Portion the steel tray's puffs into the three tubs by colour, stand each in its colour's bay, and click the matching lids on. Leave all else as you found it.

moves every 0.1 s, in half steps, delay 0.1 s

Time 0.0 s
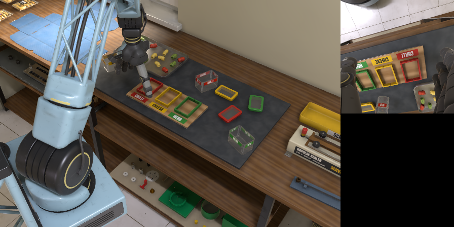C545 R464740540500600500443500582152t500408676i530590678m500590678r470590678e462584464

hold
R503500499
B500500502
R505500498 B500500504
R506498497500502500500 B500500507
R509498496 B500500509
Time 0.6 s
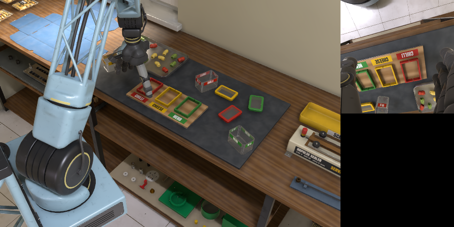C545 R464740540500600500443500582152t500408676i530590678m500590678r470590678e462584465

R512500495500502500500 B500500511
R516500495500504500500 B500500512
R522500493500504500500 B500500514
R527498492500504500500 B500500516
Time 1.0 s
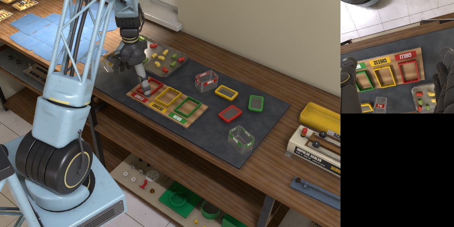C545 R462740541500600500442500582152t500408676i530590678m500590678r470590678e461584465

R530500491500506500500 B500500518
R533500488500506500500 B500500519
R536500488500508500500 B500500521
R541498488500508500500 B500500522
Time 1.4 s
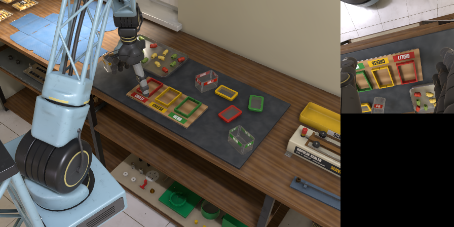C545 R460740541500600500441500581152t500408676i530590678m500590678r470590678e460584466

R543500487500508500500 B500500523
R549500485500508500500 B500500523
R550500483500510500500 B500500524
R551500484500510500500 B500500524
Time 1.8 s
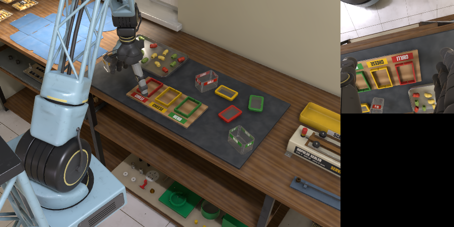C545 R459740542500600500441500581152t500408676i530590678m500590678r470590678e458583467

R550500483500510500500 B500500525
R552500483501510498500 B500500525
R552500483501510498500 B500500525
R554500484500510500500 B500500525
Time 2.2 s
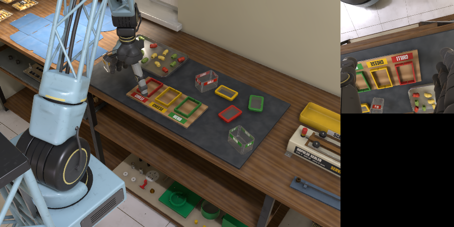C545 R459740542500600501441499581152t500408676i530590678m500590678r470590678e457583467

R554500484498510499500 B500500524
R554500484498510499500 B500500524
R551500484500510500500 B500500523
R551500484500508500500 B500500522
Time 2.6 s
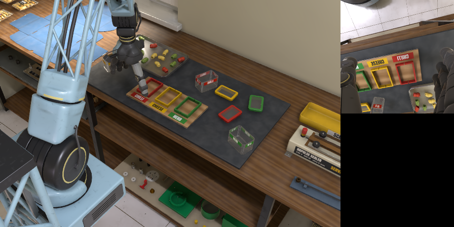C545 R459740542500600500441500581152t500408676i530590678m500590678r470590678e455583468

R550500483500508500500 B500500520
R547500484500510500500 B500500519
R544500485500510500500 B500500518
R542498486500508500500 B500500517
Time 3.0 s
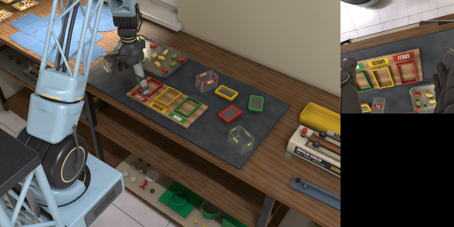C545 R460740541500600500442500581152t500408676i530590678m500590678r470590678e455582468

R538498488500506500500 B500500515
R537500490500506500500 B500500513
R532500490500506500500 B500500511
R528500490500506500500 B500500509
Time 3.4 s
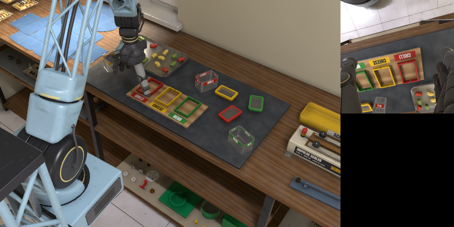C545 R462740541500600500442499582152t500408676i530590678m500590678r470590678e455582468

R525500491 B500500507
R522500493500504500500 B500500505
R516500495
R498498499
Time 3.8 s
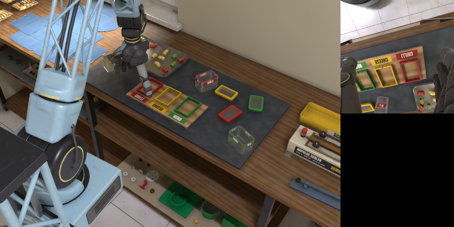C545 R464740540500600500443499582152t500408676i530590678m500590678r470590678e455582467

R492500498 B501500500
R493500496 B503500500
R498500492 B505500500
R497500489 B507500500
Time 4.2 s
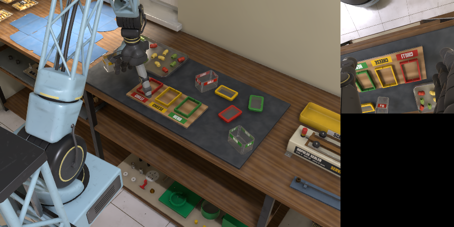C545 R463740540500600500443499582152t500408676i530590678m500590678r470590678e455582467

R491500486 B508500500
R491500484 B509500500
R490498481 B511500500
R488498480 B512500500
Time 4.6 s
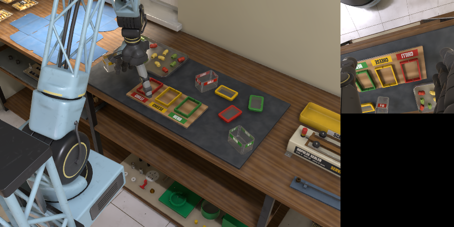C545 R464740540500600500443499582152t500408676i530590678m500590678r470590678e456581469

R486500479 B513500500
R484500475 B514500500
R485500474 B516500500
R483500473 B516500500
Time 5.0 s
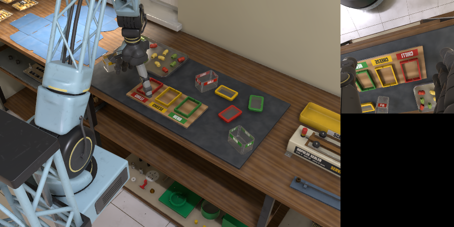C545 R464740540500600501443499582152t500408676i530590678m500590678r470590678e457579471

R483500473 B517500500
R482500470 B517500500
R484500471 B517500500
R484500471 B517500500
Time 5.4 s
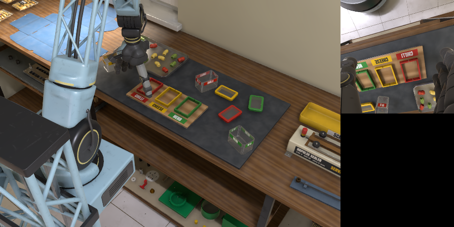C545 R464740540500600501443499582152t500408676i530590678m500590678r470590678e458577474

R483498473 B517500500
R483500473 B517500500
R483500473 B516500500
R485500474 B515500500
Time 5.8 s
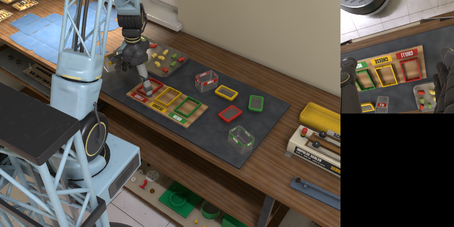C545 R464740541500600501443499582152t500408676i530590678m500590678r470590678e460574477

R485500476 B515500500
R485500476 B514500500
R486498479 B513500500
R488498480 B511500500
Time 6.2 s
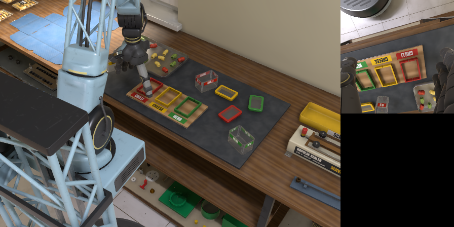C545 R464740541500600501443499582152t500408676i530590678m500590678r470590678e461573480

R491500484 B510500500
R492502485 B509500500
R493500487 B508500500
R494498490 B506500500
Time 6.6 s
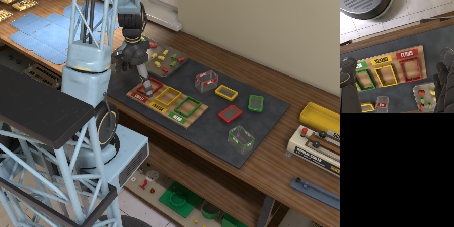C545 R464740541500600501443499582152t500408676i530590678m500590678r470590678e462572482

B504500500
R497500496
hold
hold
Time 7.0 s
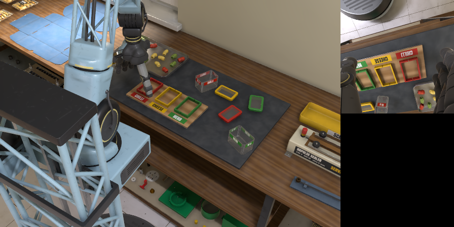C545 R464740541500600500443499582152t500408676i530590678m500590678r470590678e462571483

hold
hold
Ri500502499r500502499
Ri500510495r500510495
Ri500520490r500520490
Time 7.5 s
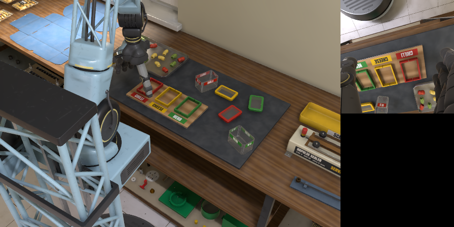C545 R464740541500600500443499582152t500408676i530591678m500590678r470591678e462571483

Ri500523487r500523487
Ri500525484r500525484
Ri500516489r500516489
Ri500511492r500511492
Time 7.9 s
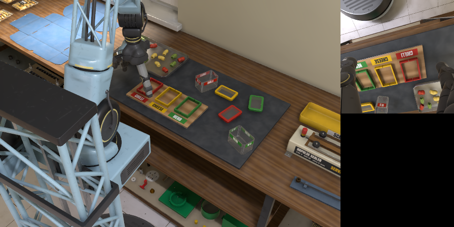C545 R464740541500600500443499582152t500407676i530618663m500590678r470618663e462571483

hold
hold
R501498507500498500500t500503500m500497500
R502496517t500507500m500494500
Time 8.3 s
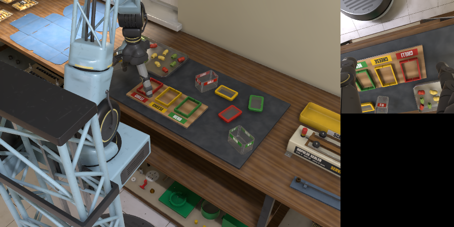C545 R464740541500600500443499582152t500407676i530624657m500590678r470624657e462571483

R502496526500496500500t500509500m500491500
R504494531500496500500t500510500m500490500
R504492539500496500500t500510499m500490499
R507492547500496500500t500509499m500489499
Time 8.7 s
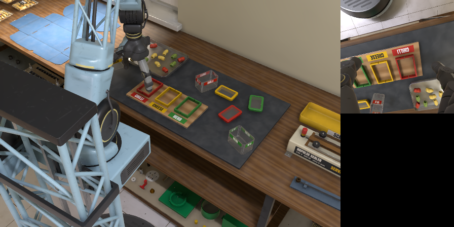C545 R465739547500600500441500581138t500418676i530625657m500579679r470625657e463572485

R506492548502494501500t500507500m500489500
R506492548502494501500t500506500m500489500
R504490548502494501500t500506500m500489500
R506492548500494500500t500507500m500489500
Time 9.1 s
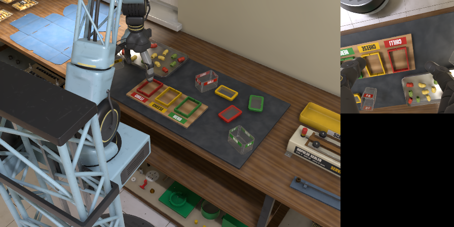C545 R466737555499600501438499579118t500426676i530625657m500567678r470625657e465574488

R506492548501494498500t500508500m500489500
R506490548501494498500t500509499m500489500
R504490548502494501500t500509500m500488500
R506492548502496501500t500509500m500488500
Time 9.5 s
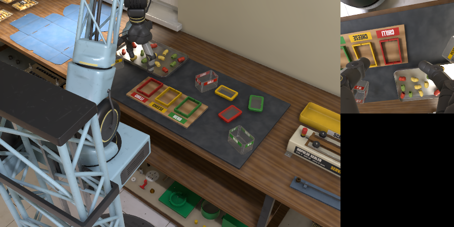C545 R467735567500600501434499576094t500435676i530625657m500552678r470625657e466577493

R507492547500496500500t500509500m500488500
R506492548500494500500t500509500m500489500
R506490548502492501500t500509500m500495500
R507490547502494501500t500509500m500495500
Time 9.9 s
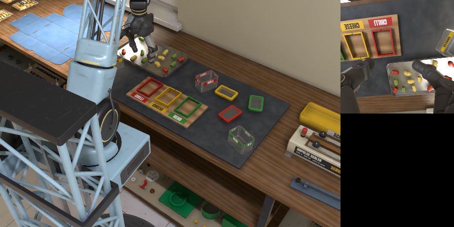C545 R468734577499600501432499573071t500445676i530625657m500539678r470625657e468580497

R504492548500494500500t500510500
R503492549500494500500t500511500
R506492548502494501500t500507500m500499500
R507490547503494499500t500505499i500498502m500490498r500498502
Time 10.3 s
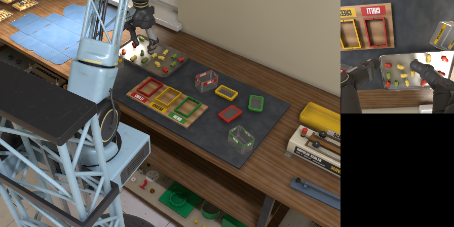C545 R469732587499600501428499570057t500455676i530625657m500536678r470625657e470584502

R507490547501494498500t500501500i500501500m500499500r500501500
R506492548500494500500t500504500m500501500
R508492549502494501500t500504500
R507492547502494501500t500504500
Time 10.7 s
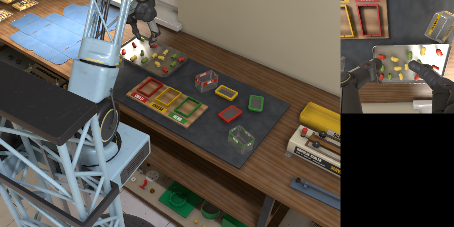C545 R470730596499600501426499567051t500458676i530625656m500533678r470625656e471588506

R504490548500494500500
R504492548500494500500
R506492548
R506490548502496501500
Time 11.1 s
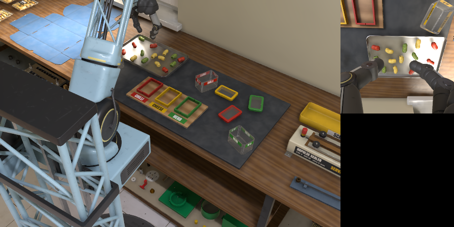C545 R471728608498600501422498563050t500462676i530624658m500535678r470624658e473593512

R505492546502496501500
R505492541503496499500
R504494534501496498500
R503494529500496500500
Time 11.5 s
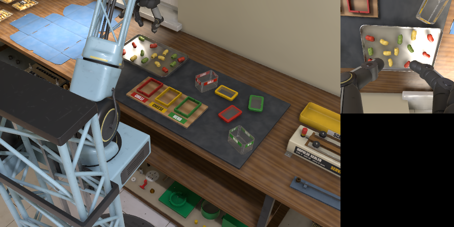C545 R472726617498600501421498561050t500462676i530624658m500535678r470624658e474597517

R501498519
R502498513
hold
R501498503
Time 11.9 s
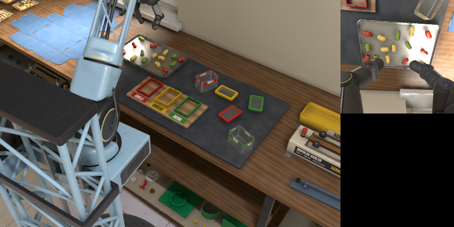C545 R472725621498600501420498560050t500462676i530624658m500535678r470624658e474600519

hold
hold
R504514493500480500500t500502500i500501499m500499500r500501499
R508530489501462498500t500505500m500496500
R516548483499448497500
